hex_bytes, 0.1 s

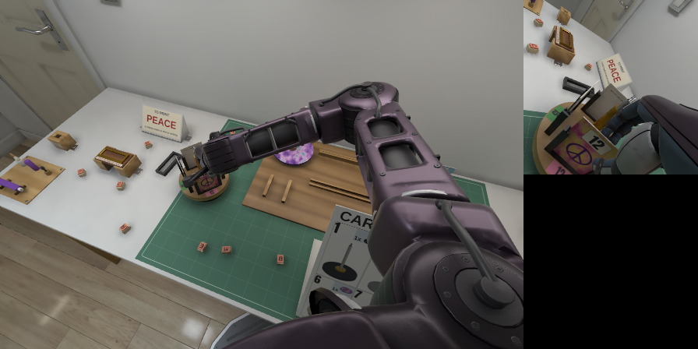R -143 504 381, -5 100 8, -52 -9 85, 22, tips 12 22 104, 20 56 105, 5 57 106, -8 34 53, -18 33 49. Base. Head -26 54. Camera 1429, 0 81 59, 100 0 0

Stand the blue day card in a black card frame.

7FA808792800800800B74800800800800800800800800800800800800800800800800800800800800
